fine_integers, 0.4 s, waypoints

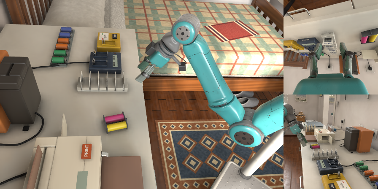R 846 133 103, 44 23 -86, -56 82 -7, 55. Camera 484 645 631, 39 -58 -71, -76 -64 10
84623,13283,10313,-7944,24970,1249,5453

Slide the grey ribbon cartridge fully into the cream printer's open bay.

76667,24684,8523,-12215,21633,4562,5453
